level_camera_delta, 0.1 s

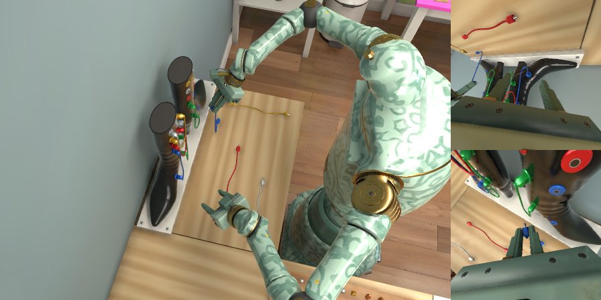R -19 1285 876, -50 82 -29, -51 0 86, 14. L -17 1318 541, -54 57 61, -75 0 -67, 60. Base. Camera 1459, 1 88 48, 100 -2 0

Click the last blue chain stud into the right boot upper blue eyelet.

R508473540500516500486 L505502519500500500500 B500500500
